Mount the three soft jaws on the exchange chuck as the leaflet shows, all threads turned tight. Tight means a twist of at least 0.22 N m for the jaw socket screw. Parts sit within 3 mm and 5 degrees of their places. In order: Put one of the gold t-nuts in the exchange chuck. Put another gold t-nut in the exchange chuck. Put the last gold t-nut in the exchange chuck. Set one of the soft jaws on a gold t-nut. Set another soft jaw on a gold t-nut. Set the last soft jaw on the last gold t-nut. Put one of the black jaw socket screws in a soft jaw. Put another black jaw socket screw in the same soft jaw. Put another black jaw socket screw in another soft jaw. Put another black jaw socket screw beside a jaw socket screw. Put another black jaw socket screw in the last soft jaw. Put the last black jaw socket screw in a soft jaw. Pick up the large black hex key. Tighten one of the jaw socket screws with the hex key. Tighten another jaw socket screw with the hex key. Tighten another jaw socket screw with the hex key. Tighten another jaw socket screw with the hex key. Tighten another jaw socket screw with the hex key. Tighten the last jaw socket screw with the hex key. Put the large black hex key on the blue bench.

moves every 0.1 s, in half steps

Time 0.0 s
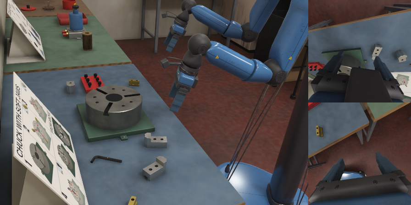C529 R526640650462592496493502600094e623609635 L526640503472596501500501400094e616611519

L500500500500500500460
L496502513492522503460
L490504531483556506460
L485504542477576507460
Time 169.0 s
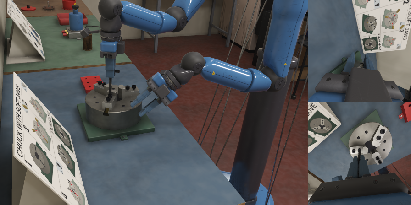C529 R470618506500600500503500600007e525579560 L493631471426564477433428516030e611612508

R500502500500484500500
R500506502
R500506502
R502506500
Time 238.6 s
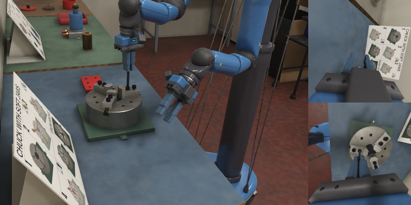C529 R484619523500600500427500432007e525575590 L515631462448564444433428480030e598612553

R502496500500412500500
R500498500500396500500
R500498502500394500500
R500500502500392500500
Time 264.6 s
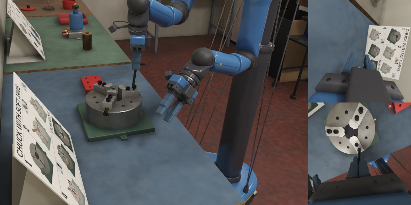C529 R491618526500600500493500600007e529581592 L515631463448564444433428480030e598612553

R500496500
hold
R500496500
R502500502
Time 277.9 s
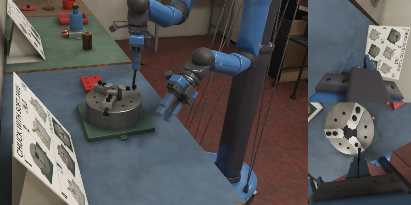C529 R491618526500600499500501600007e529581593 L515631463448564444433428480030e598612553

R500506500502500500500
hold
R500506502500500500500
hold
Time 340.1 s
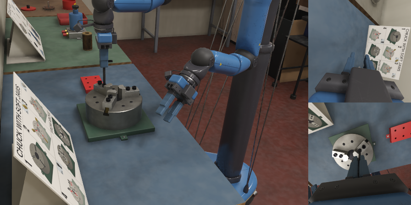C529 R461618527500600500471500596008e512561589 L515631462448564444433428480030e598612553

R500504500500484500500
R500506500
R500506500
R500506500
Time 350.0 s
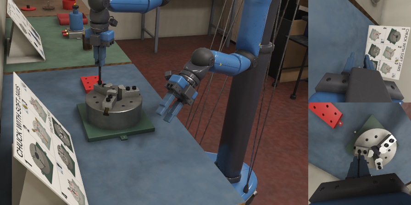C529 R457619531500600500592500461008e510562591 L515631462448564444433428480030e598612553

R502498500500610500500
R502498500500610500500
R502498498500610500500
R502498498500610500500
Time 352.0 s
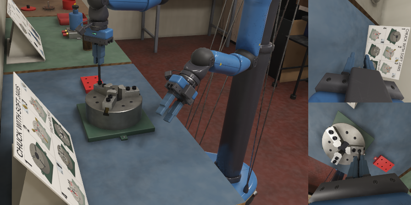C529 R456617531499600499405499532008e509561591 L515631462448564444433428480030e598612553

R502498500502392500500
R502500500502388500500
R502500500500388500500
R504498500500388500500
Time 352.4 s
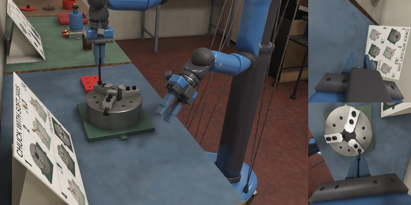C529 R456617530500600500413500451008e509561590 L515631462448564444433428480030e598612553

R504498501500388500500
R502498502500388500500
R502500502502388500500
R502500502502386500500
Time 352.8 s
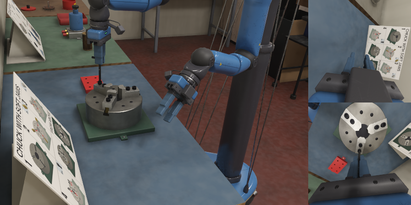C529 R457617530500600500470500404008e510561591 L515631462448564444433428480030e598612553

R500500502500386500500
R500498504500388500500
R500498504500388500500
R500500502500386500500
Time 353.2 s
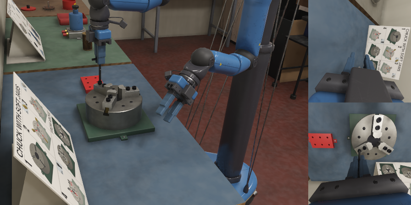C529 R457617531500600500563500422008e510562591 L515631462448564444433428480030e598612553

R500500502500388500500
R498498502500388500500
R498498502500388500500
R498498500500386502500
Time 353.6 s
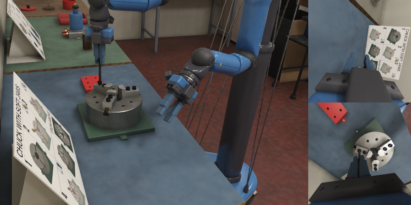C529 R457617531500600500600500497008e509562591 L515631462448564444433428480030e598612553

R498500500500386502500
R498500500500388500500
R498498500500388500500
R498498500500386500500
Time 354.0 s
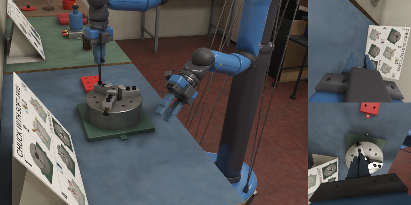C529 R456617531500600500567500574008e509561591 L515631462448564444433428480030e598612553

R498500500500386500500
R500498498500394500500
R500498498500426502500
R500500500500462502500
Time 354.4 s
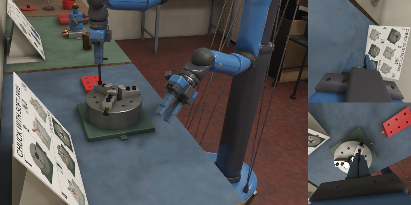C529 R456617531500600500503500600008e509561591 L515631462448564444433428480030e598612553

R500504502500484500500
R500504500
R500506500
R500506500
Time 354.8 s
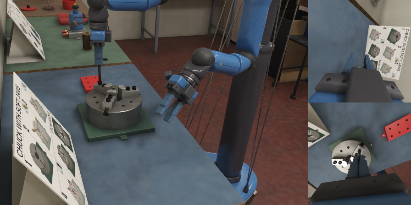C529 R456618531500600500492500600008e509561591 L515631462448564444433428480030e598612553

hold
R500500500
hold
hold
R500500502500548500500
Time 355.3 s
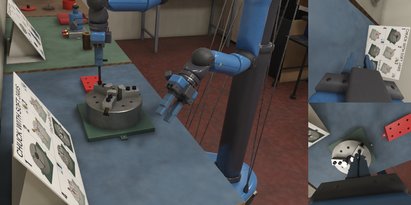C529 R456619531500600500492500600008e509561591 L515631462448564444433428480030e598612553

R502502502500598500500
R502502502500614500500
R502502502500614500500
R502502502500614500500
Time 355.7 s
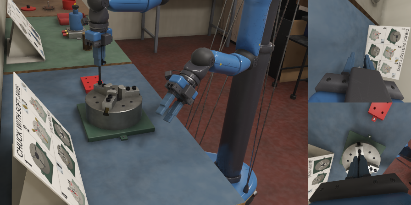C529 R456619531500600500566500575008e509561591 L515631462448564444433428480030e598612553

R502500502500614500500
R502500502500614500500
R502500500500616500500
R504500500500616500500
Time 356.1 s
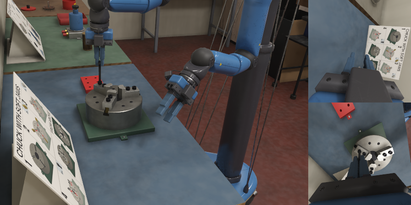C529 R457619531500600500600500508008e510562591 L515631462448564444433428480030e598612553

R502500500500614500500
R502500500500614498500
R502500498500614498500
R502500498500614500500
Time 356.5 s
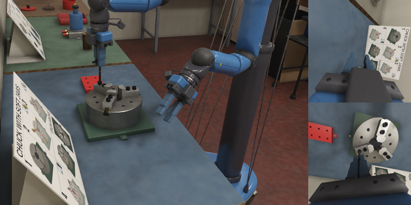C529 R457619531500600500561500421008e510562591 L515631462448564444433428480030e598612553

R502500498500616500500
R500500498498616500500
R500500498498614500500
R500500498500614500500
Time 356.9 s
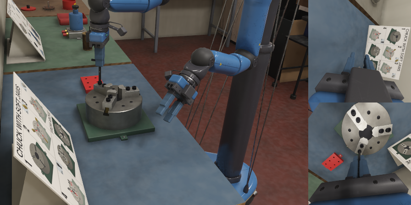C529 R457619531499600500478500402008e510561591 L515631462448564444433428480030e598612553

R498500498500614500500
R498500500500616500500
R498500500498616500500
R498500500498614500500
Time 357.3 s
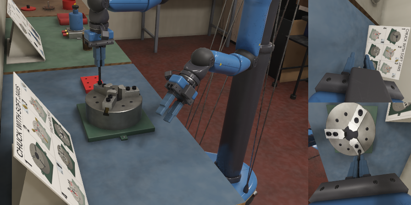C529 R456619530500600500411500455008e509560590 L515631462448564444433428480030e598612553

R498500500500614500500
R498500500500616500500
R498500502500608500500
R500498502500566500500
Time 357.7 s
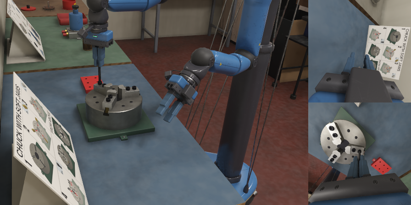C529 R456619530500600500408500538008e509560590 L515631462448564444433428480030e598612553

R500494500
R500490500
R500486500500492500500
R502490500498452500500
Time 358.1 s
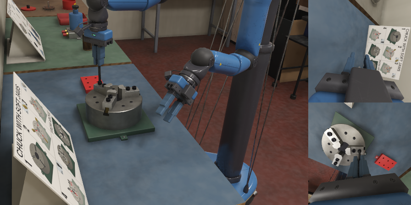C529 R456618530500600500411500546008e509559590 L515631462448564444433428480030e598612553

R502496500500410500500
R502500500500392500500
R502498498500388500500
R502500500500388500500
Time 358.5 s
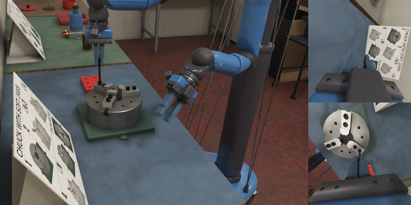C529 R456617530500600500405500470008e509560590 L515631462448564444433428480030e598612553

R504498501500388500500
R504500501500386500500
R502500502500388500500
R502498502500388500500
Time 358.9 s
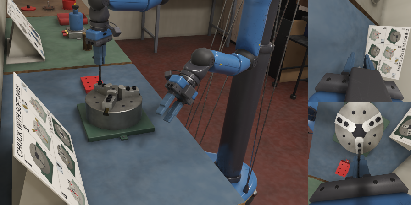C529 R457617530500600500460500408008e510561591 L515631462448564444433428480030e598612553

R502498502500386500500
R500498502500388500500
R500500502500388500500
R500500504500386500500
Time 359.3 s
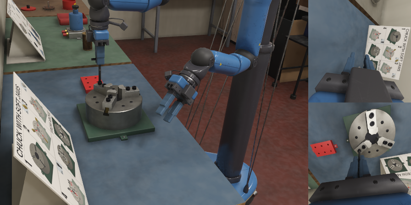C529 R457617531500600500534500406008e510562591 L515631462448564444433428480030e598612553

R500498504500386500500
R500498502500388500500
R498500502500388502500
R498500502500386502500
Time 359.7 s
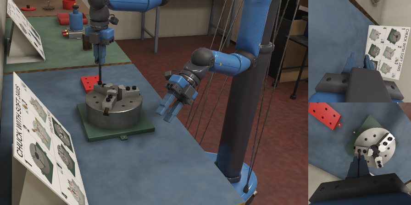C529 R457617531500600500594500465008e510562591 L515631462448564444433428480030e598612553

R498498502500386500500
R498498500500388500500
R498500500500388502500
R498500500500386502500
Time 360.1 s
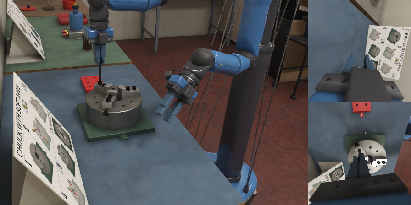C529 R456617531500600500587500549008e509562591 L515631462448564444433428480030e598612553

R500498498500386500500
R498498498500388500500
R498498500500394500500
R500500500500426500500
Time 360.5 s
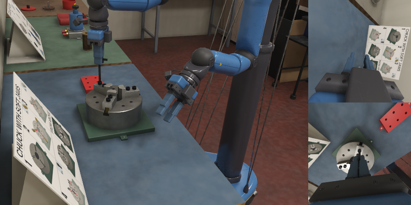C529 R456617531500600500510500600008e509561591 L515631462448564444433428480030e598612553

R500500500500462500500
R500502500500484500500
R500504500
R500506500
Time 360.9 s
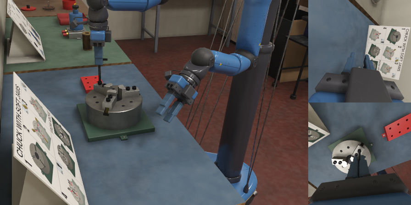C529 R456618531500600500492500600008e509561591 L515631462448564444433428480030e598612553

R500506500
R500504500
hold
hold
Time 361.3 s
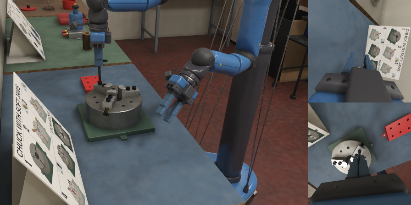C529 R456619531500600500492500600008e509560591 L515631462448564444433428480030e598612553

R502500502500546500500
R502500502500594500500
R502500502500608500500
R502500502500608500500
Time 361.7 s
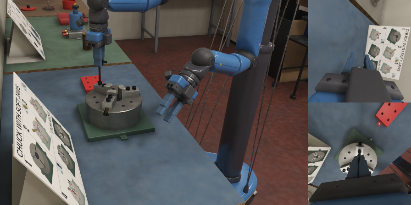C529 R456619531500600500546500589008e509561591 L515631462448564444433428480030e598612553

R502500502500610500500
R502500502500612500500
R502500500500612500500
R502500500500610500500
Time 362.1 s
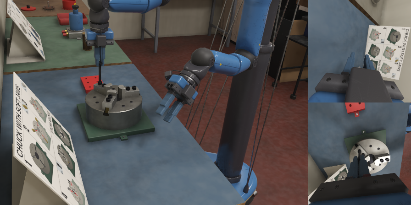C529 R456619531500600500597500524008e510562591 L515631462448564444433428480030e598612553

R502500500500610500500
R502500500500610500500
R502500500500610498500
R502500498500610500500
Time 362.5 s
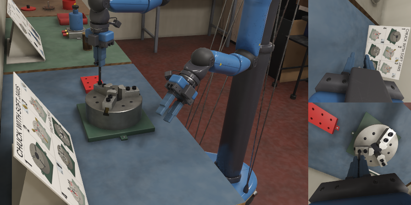C529 R457619531500600500588500453008e510562591 L515631462448564444433428480030e598612553

R502500498500612500500
R502500498500610500500
R500500498498610500500
R500500498498610500500
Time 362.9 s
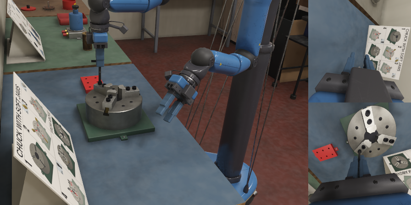C529 R457619531499600500512500401008e510561591 L515631462448564444433428480030e598612553

R500500498498612500500
R500500498500612500500
R498500498500610498500
R498500498498602500500
